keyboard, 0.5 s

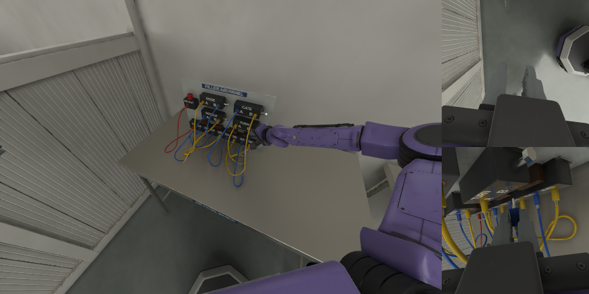R 165 500 574, -31 60 74, 64 70 -31, 13. L -648 309 285, 15 96 23, 83 0 -56, 25. Base. Head -11 46. Camera 691, 0 72 70, 100 0 0

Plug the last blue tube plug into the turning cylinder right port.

R> a1 f3 w4 x12
